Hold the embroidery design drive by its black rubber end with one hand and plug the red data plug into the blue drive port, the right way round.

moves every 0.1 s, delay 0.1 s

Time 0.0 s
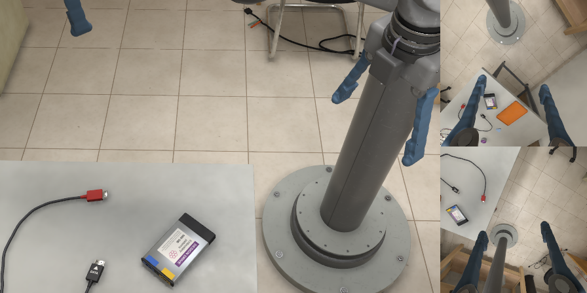C553 R436625412500600500442500581124e511587387 L558634357500600500558500419124e635566324

hold
Le501492503
Le502480508
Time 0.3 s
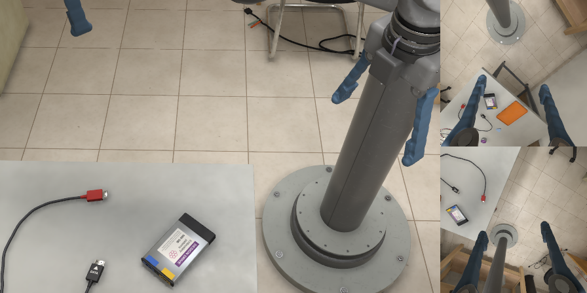C553 R436625412500600500442500581124e511587387 L558634357500600500558500419124e635566325

Le502468513
Le502462517
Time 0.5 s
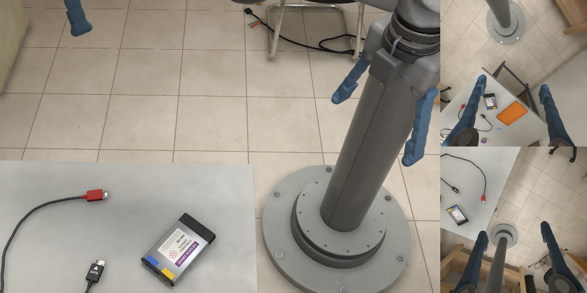C553 R436625412500600500442500581124e511587387 L558634357500600500558500419124e636561326

Le501460519
R500500500500500500460 L498501499500497501474e499467518
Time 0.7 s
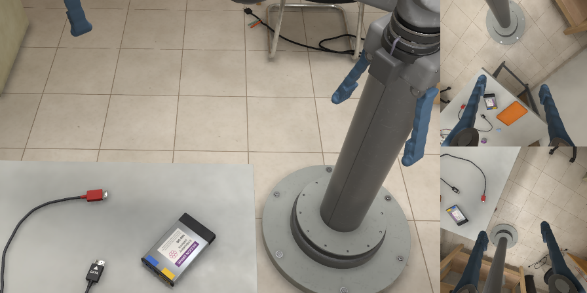C553 R436625412500600500442500581124e511587387 L558634357500600500558500419124e636555329

R500500500500500500460 L493505499499491501500e495480513
R500500500500500500460 L487509498498483502500
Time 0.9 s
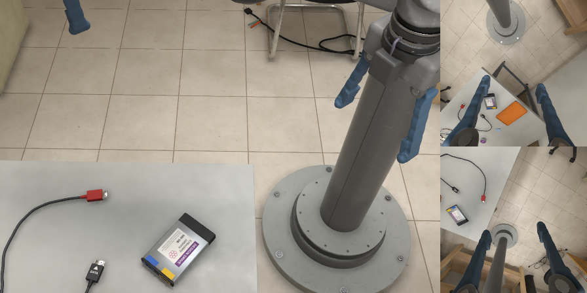C553 R436625412500600500442500581095e511587387 L558634357500600500560500420098e636552331

R500500500500500500460 L481513497497475504500
R500500500500500500472e501496500 L481513498497475504500
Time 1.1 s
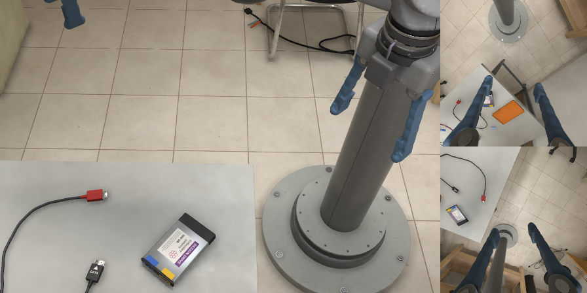C553 R436625412500600500442500581049e511587387 L555636357498600498570500429098e633550333

Re504486500 L487509498497482503500
Re507476500
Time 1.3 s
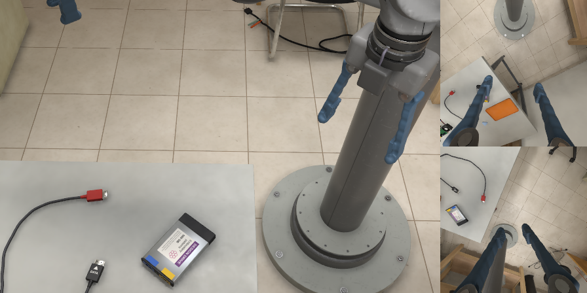C553 R436625412500600500442500581040e511586387 L552638356497600496579500438098e630551333

Re509469501
Re510466502
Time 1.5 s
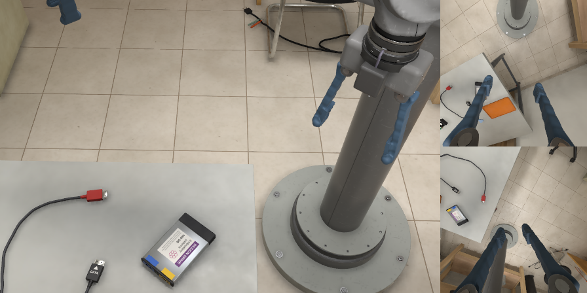C553 R436625412500600500442500581040e513581387 L552639356497600495581500441098e630551333

Re510464504
R500501499e508468505 L496503499500494502500
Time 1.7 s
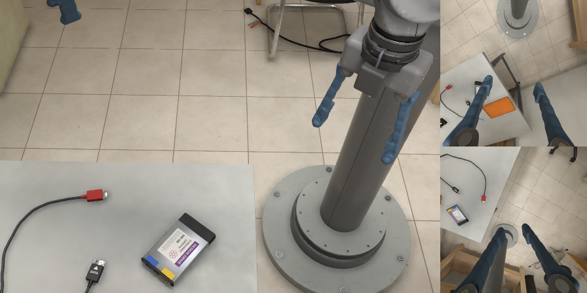C553 R436626412500600500442500581040e514575388 L552639356496600495581500441098e630551333

R500502498 L487509498498482504500
R500505496501501500500 L478514497497471506500
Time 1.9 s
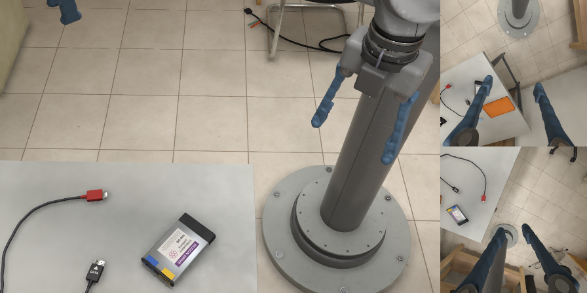C553 R436626412500600500442500581040e515571389 L550640356495600494584501446098e629551333

R501510492501502500500 L473518497497464507500
R501514489500503499500 L471518496497461508500
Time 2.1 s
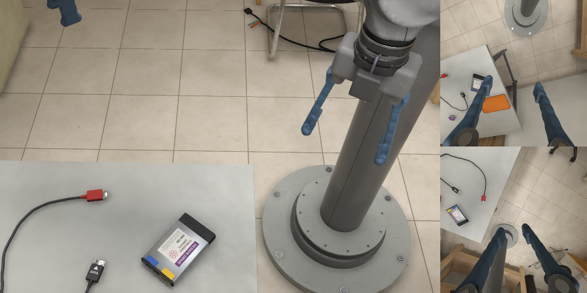C553 R436627411500600500442500582040e516571388 L546642355493599491593503464098e626553334

R501516487500504499500 L471518496498460510500
R501517486500504499500 L471518496498460511500
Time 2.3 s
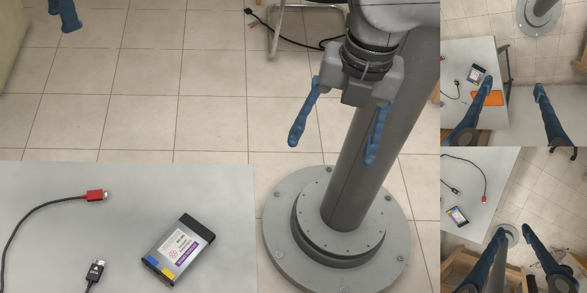C553 R436629409501600500444500583040e516572388 L541645354491599488599507485098e622555334

R501518485500504499500 L471518496498460512500
R502519484501504499500 L471518496499460512500
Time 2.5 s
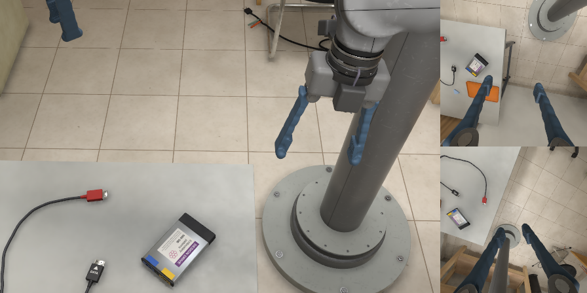C553 R436632407501600501446500584040e516574387 L537648354488598485599513508098e618557335

R501519483501505499500 L471518496500461513500
R502519483501505499500 L471518496500461514500
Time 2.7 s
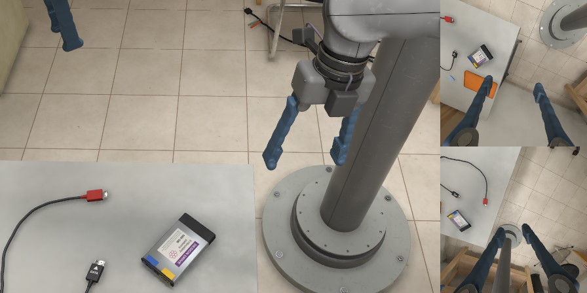C553 R436635404502600501448500585040e517575386 L532651353485597481593520530098e614559336

R502519483500505499500 L472518496500461514500
R501520483500505498500 L471518496501461515500
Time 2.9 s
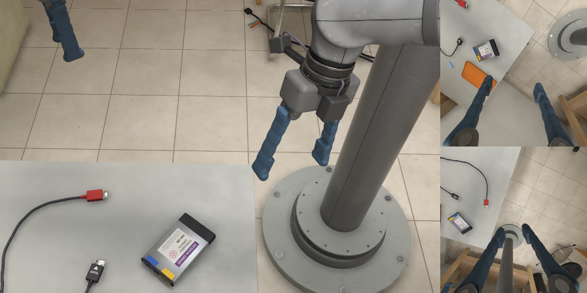C553 R437639401503600502451500587040e517577386 L527654352483596478583526549098e611562337

R501520482500505498500 L473517497502463515500
R501518484500504499500 L480513497501473511500
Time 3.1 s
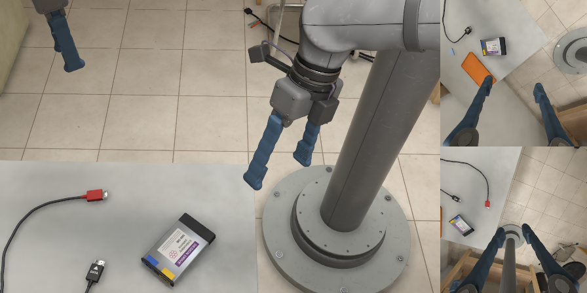C553 R437642398504600502453500588040e517578386 L523657352480595475568532566098e607565337

R501512489
R501506495500501500500 L496502499500494503500
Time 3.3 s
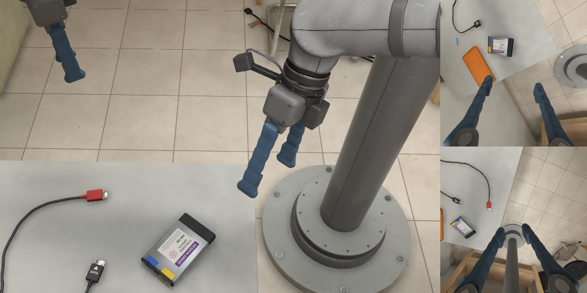C553 R437644396504600502455500589040e517580385 L520659351479594473558535574098e605567338

hold
hold
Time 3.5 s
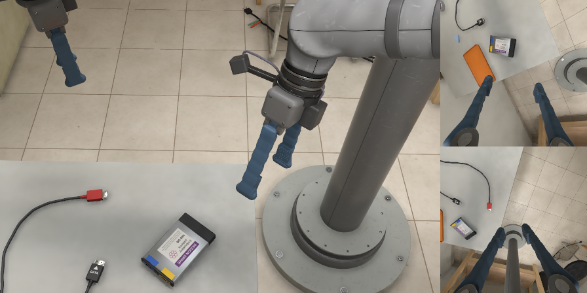C553 R437645396504600502455500589040e517580385 L520659351478594472557535575098e605567338

hold
L496504500501495503500
L491508499502489506500
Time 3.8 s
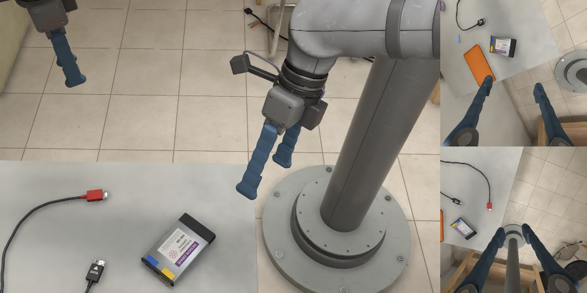C553 R437645396504600502455500589040e517580385 L520659351478594472556535575098e605568338

L485511499504482510500
L480513498505477513500
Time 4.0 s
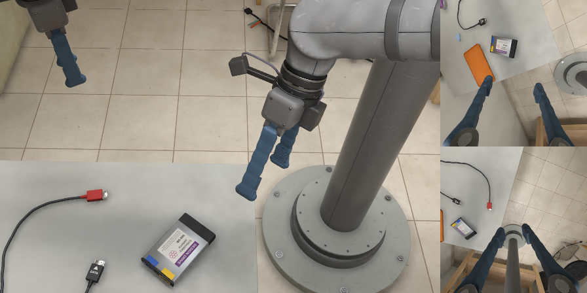C553 R437645396504600502455500589040e518580385 L518660351477593472550536579098e604570338

L477514497506472516500
L475515497506469518500
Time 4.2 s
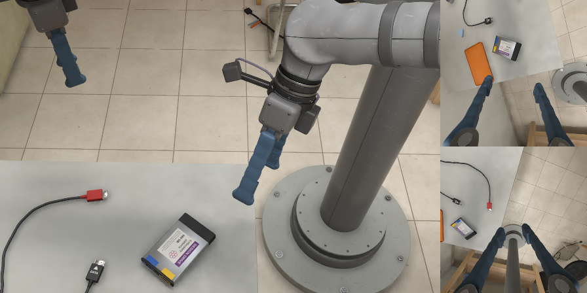C553 R437645396504600502455500589040e518580385 L515662351474592471536537586098e603574338

R500506496500502499500 L475515497506468518500
R501512491500503499500 L474515497507467519500
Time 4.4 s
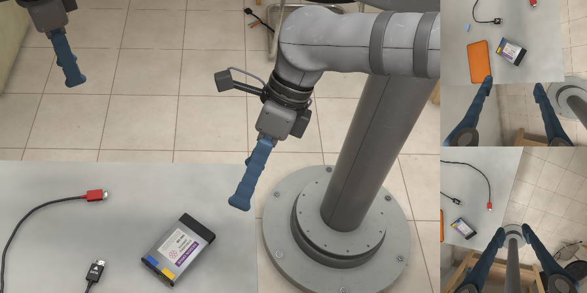C553 R437645396504600502455500589040e518580385 L512664350471591470521537591098e602576338

R501518486500504499500 L474516497507467519500
R501521482500505499500 L475517496507467519500
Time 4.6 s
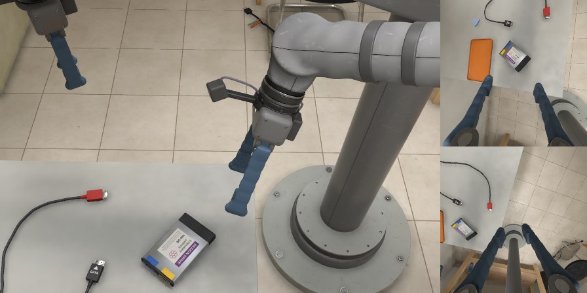C553 R437647394505600502457501590040e517581385 L507667350467588467495533594098e599583338

R502524480501506498500 L476518496506467519500
R502526477501507498500 L476520497506467519500
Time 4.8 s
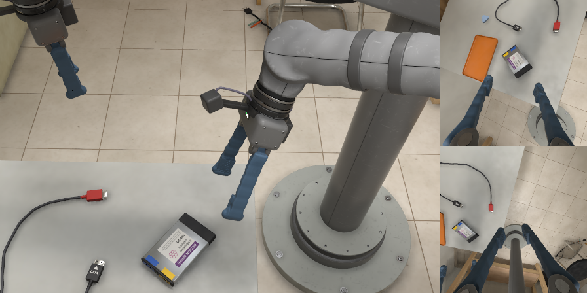C553 R438650391506600502459501591040e517583385 L503670349464586464474528593098e597588340

R502529474501507498500 L476523497506467519500
R502533471500508498500 L477526497507467519500
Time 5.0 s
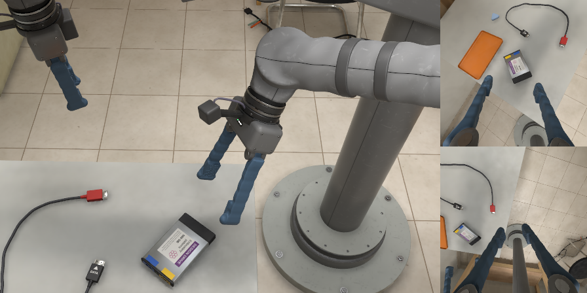C553 R438655387507600502463500593040e517586385 L499674349463584460455521587098e594593342

R503541466500510497500 L479533497506468518500
R503548462500512497500 L481539497505472516500
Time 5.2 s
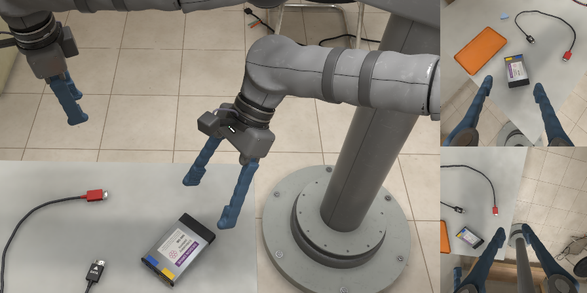C553 R438660383509600503467500594040e515589385 L495678348462582457438512577098e591599345

R504555460501512497500 L487535499503481511500
R503558463501512497500 L493526499
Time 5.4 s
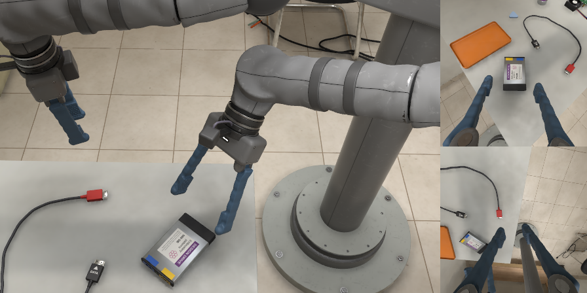C553 R439668376511599502474501597040e513593386 L492684348462580453425504566098e588606348

R503556471500510498500 L497514499501496503500
R502549479500507499500 L499507500
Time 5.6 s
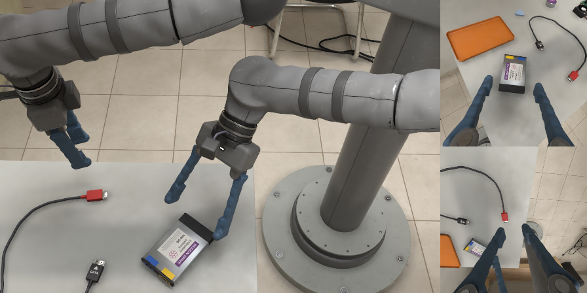C553 R439678370513599503480500598040e510599387 L491688347462579451422501562098e588609349

R501538488
R501526494
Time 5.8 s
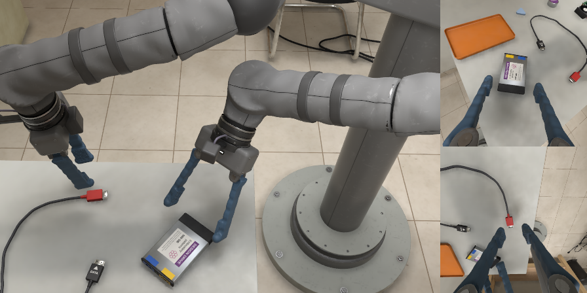C553 R440686367514599503484500599040e509603388 L490689347462579452421500562098e588609349

R500515498499501500500
hold
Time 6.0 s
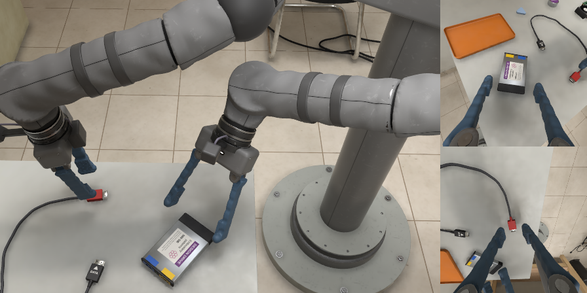C553 R440690366514599503485499599040e508605389 L490689347462579452421500562098e588609349

hold
hold
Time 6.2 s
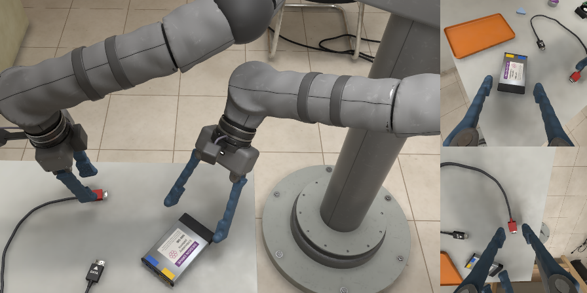C553 R440691366514599502485500599040e508606389 L490690347462579452421500562098e588609349

hold
R500507499 L500506499
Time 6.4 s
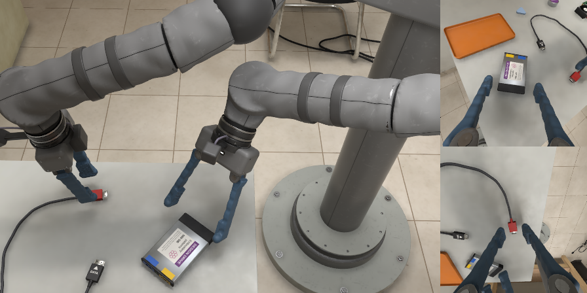C553 R440691366514599502485500599040e508606389 L491690347462579452421500562098e588609349

R500514498 L501512499
R500519498 L501517499
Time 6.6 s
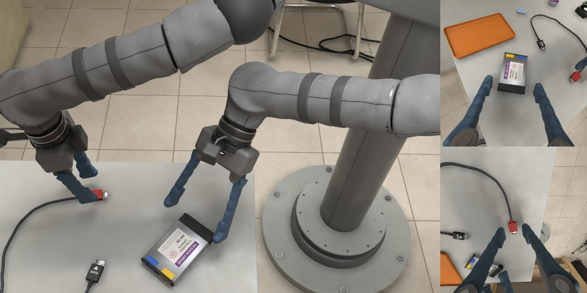C553 R440693366514599502485500599040e508607389 L491691347462579452421500562098e588610349

R500519498500500500491 L501517499500500500490
R500515498 L501514499
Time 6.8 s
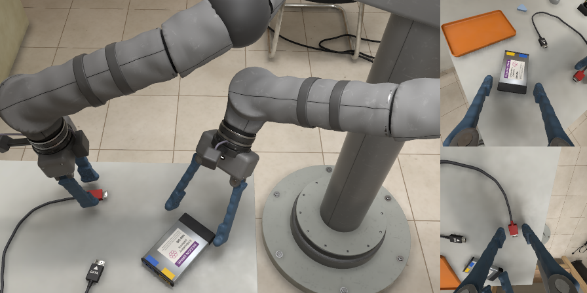C553 R440696365514599502485500599040e507609390 L491694347462579452421500562098e588612350

R500512499 L501511500
R500507500
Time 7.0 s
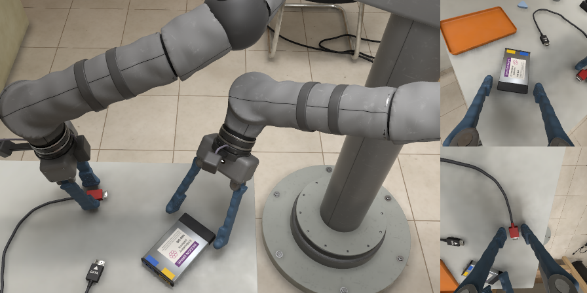C553 R440698365514599502485500599031e507611390 L491696347462579452421500562088e588614350

L500504500
R500502500
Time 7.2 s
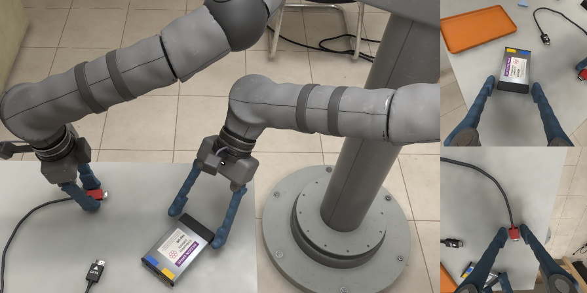C553 R440699365514599502485500599031e507611390 L491697347462579452421500562088e588614350

hold
L500500500
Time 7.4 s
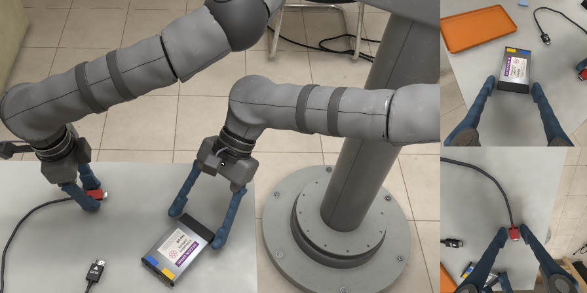C553 R440699365514599502485500599031e507611390 L491697347462579452421500562088e588614351

R500502500500500500490 L500500500500500500460
R500502500500500500490 L500500500500500500460
R500502500500500500490 L500500500500500500460
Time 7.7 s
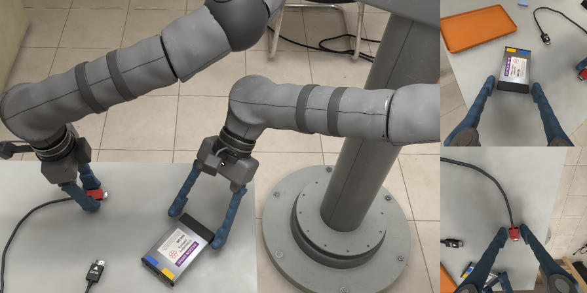C553 R440699365514599502485500599031e507611390 L491697347462579452421500562081e588614351

L500500500500500500460
R500501500500500500478 L500500500500500500490
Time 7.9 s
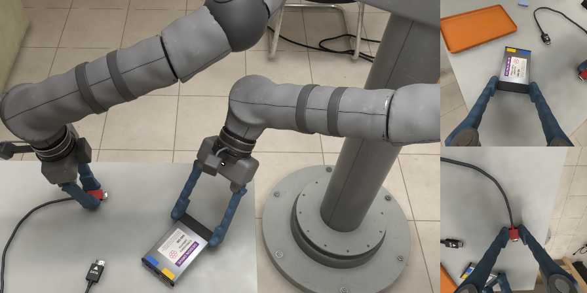C553 R440699365514599502485500599022e507611390 L491697347462579452421500562074e588614351

L500500500500500500490
L500500500500500500490
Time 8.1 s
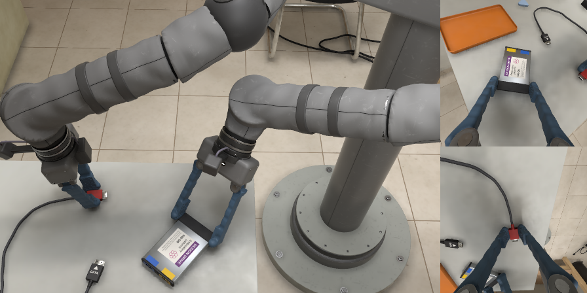C553 R440699365514599502485500599020e507611390 L491697347462579452421500562074e588614350

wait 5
R500492500 L500488501
R500483499499500500500 L500476502501500501500
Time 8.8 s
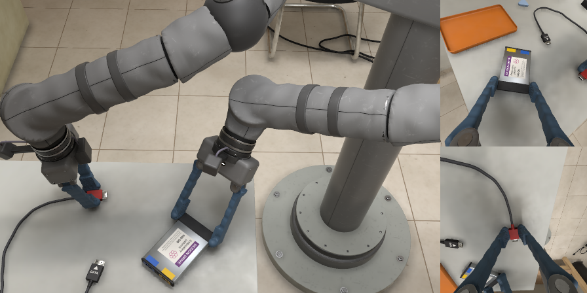C553 R440699365514599502485500599020e507611390 L491697347462579452421500562074e588614350

R500476498495501497500e497479498 L500465506508500504500
R500475497490501494500 L500463510517500508500
